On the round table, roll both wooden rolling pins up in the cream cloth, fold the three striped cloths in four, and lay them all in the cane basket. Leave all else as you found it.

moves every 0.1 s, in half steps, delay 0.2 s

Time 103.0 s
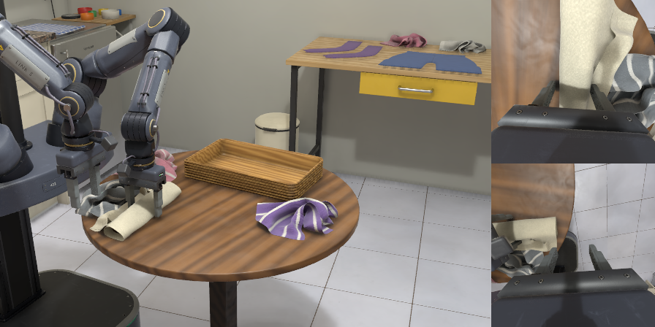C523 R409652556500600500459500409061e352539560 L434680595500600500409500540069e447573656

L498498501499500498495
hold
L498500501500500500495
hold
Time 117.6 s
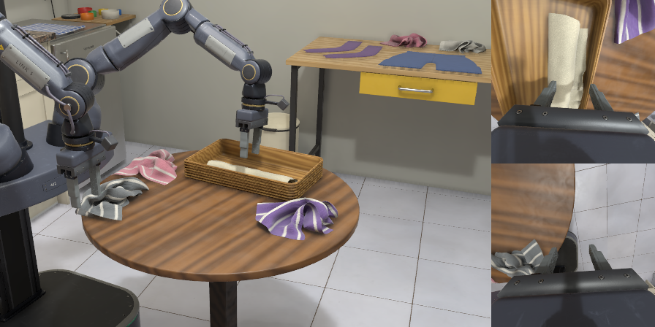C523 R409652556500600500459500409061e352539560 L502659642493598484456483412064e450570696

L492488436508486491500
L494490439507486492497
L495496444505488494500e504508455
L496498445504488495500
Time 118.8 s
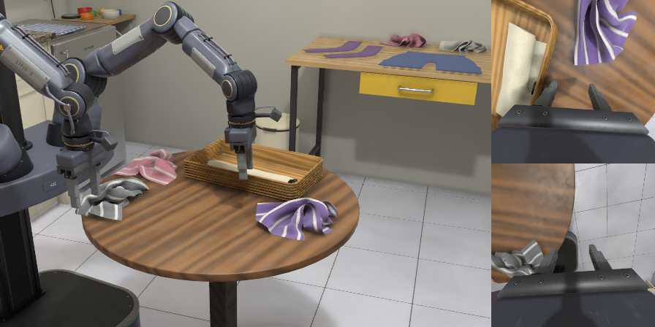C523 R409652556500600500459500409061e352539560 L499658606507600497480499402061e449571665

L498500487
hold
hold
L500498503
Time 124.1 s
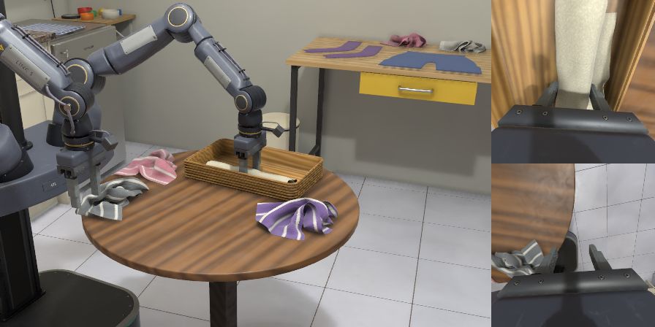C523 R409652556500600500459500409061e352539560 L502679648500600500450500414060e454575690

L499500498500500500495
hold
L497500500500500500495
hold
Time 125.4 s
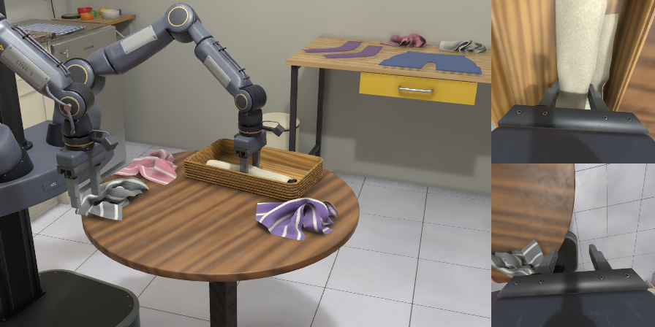C523 R409652556500600500459500409061e352539560 L503678648500600500450500413053e454575691

L502468509
L503466510
L503468510
L504470509
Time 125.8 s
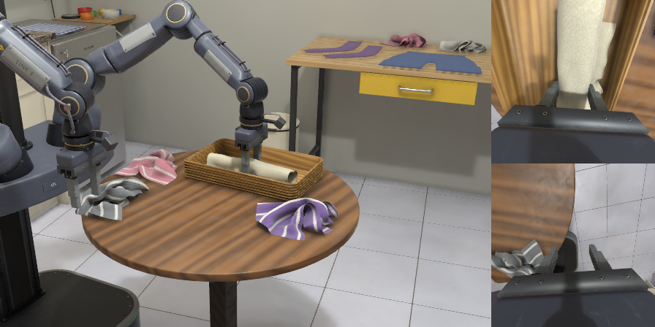C523 R409652556500600500459500409061e352539560 L503672650500600500450500413053e452573692

L504472509
L504476512502500499500
L504478515
L506478518503500498500
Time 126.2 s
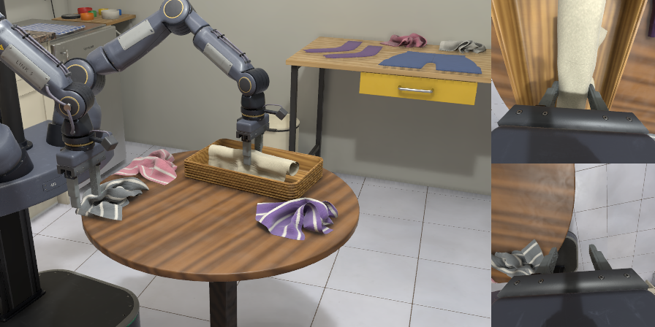C523 R409652556500600500459500409061e352539560 L505667652500600500450500413053e450570694

L509476518505498496500
L510476520506498495500
L510476523508498494500
L510480523509498496500
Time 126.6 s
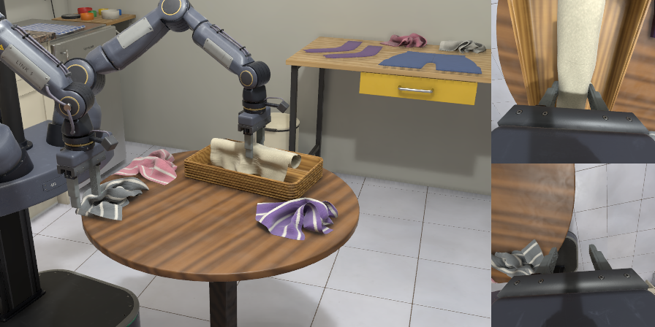C523 R409652556500600500459500409061e352539560 L506663655501600502450502413053e449568695

L508482521509500496500
L509482518508500497500
L506484518506500495504
L506488515505498496500
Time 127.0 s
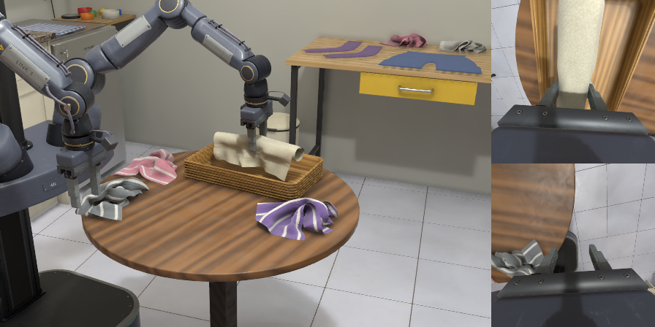C523 R409652556500600500459500409061e352539560 L509659659504600508451509413048e447566694

hold
L500498503500500500504
L497500500500500500504
L498498501500500500504
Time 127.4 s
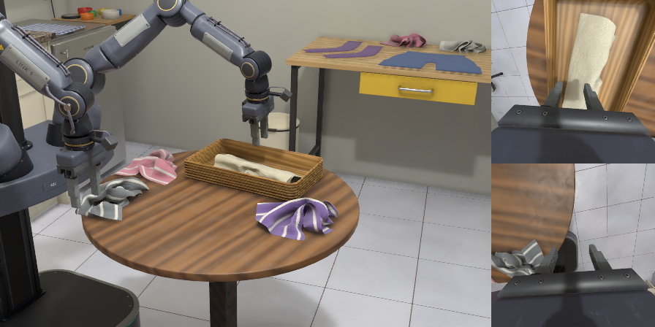C523 R409652556500600500459500409061e352539560 L510656662506599511452513413042e447565694

L498496501500500500504
L497498500500500500504
L499498498500500500504
L499498498500500500504
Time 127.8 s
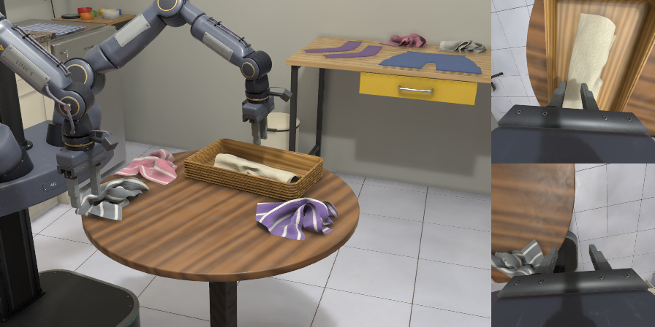C523 R409652556500600500459500409061e352539560 L510656663506599511452513413030e447565694

L498498501500500500504
L498498501500500500504
L498498501500500500504
L497498500500500500504
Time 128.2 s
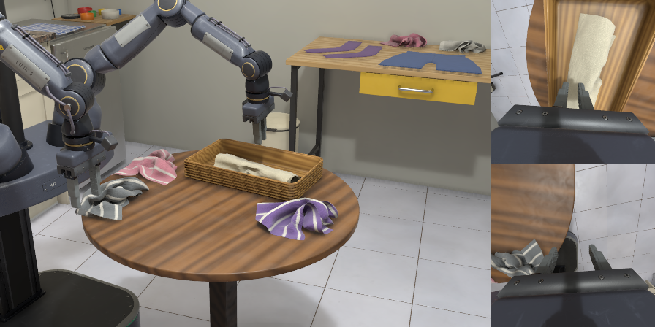C523 R409652556500600500459500409061e352539560 L510656662506599511452513413018e447565694

L497498500499500498504
L498498501499500498504
L498498501500500500504
L499500498500500500521
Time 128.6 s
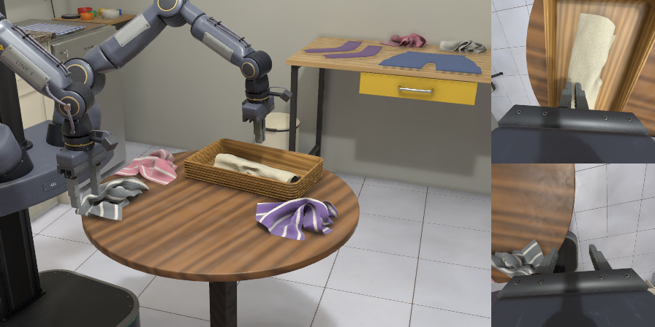C523 R409652556500600500459500409061e352539560 L510656662506599511452513413006e447565694

L498502497498502501500
L496504495495502504537
L496506495492502503500
L495508494491504504540
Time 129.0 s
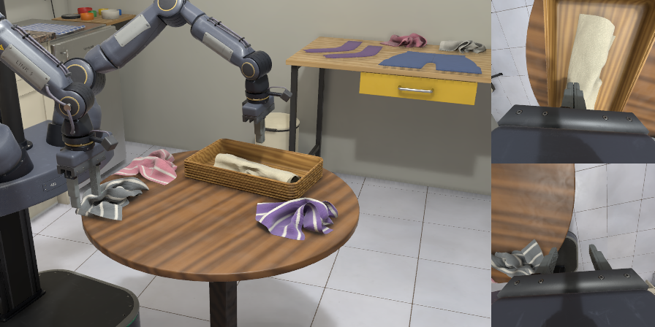C523 R409652556500600500459500409061e352539560 L510657662506599511452512413000e447565694

L494510495489506506528
L494510492490506507527
L494512492489504506500
L494512492489504506513
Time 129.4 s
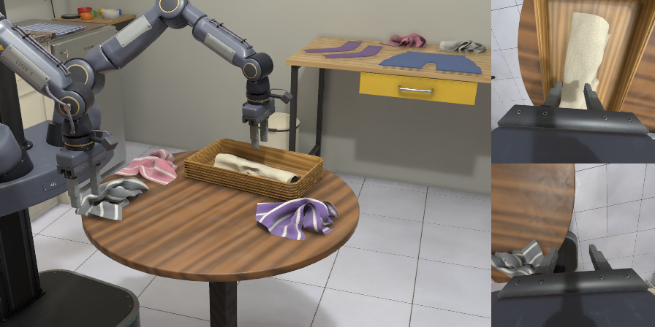C523 R409652556500600500459500409061e352539560 L509659661503600504449505414049e448567696

L495512494489506506500
L496512495492504506512
L495514496492504506500
L496516495494504505500
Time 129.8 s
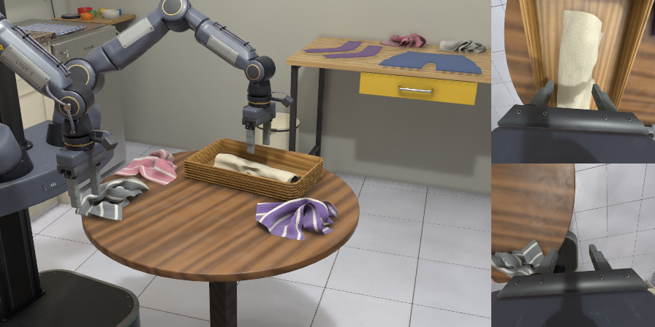C523 R409652556500600500459500409061e352539560 L509661659498600497446496416075e449569699

L499518498495502504500
L497518500495502504500
L497522500495502504500
L497524500494502502500
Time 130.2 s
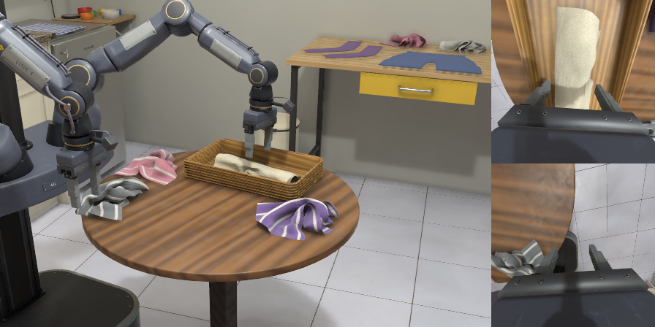C523 R409652556500600500459500409061e352539560 L509665659495600492444491418087e451573700

L497526500496502501500
L497528500497502502500
L499528498497502502500
L500524500497502502500
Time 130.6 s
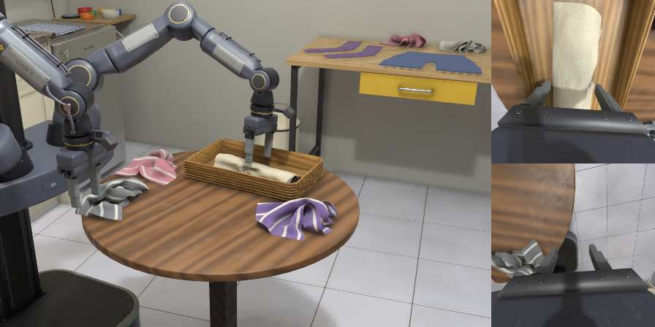C523 R409652556500600500459500409061e352539560 L508670659493599489443487419087e452576701

L497522500
L497518500498502501500
L497514500
L498510501498500501500
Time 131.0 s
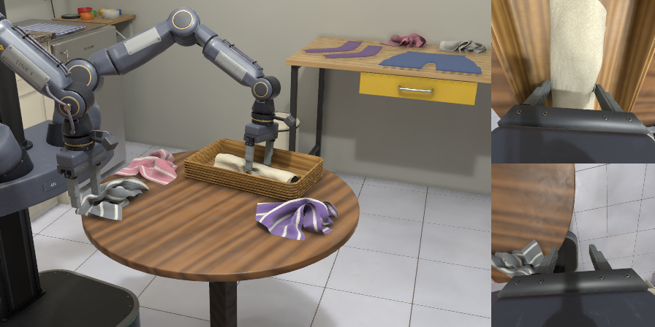C523 R409652556500600500459500409061e352539560 L508676658490599487442484420087e454580701

hold
hold
hold
L498498501500500500495
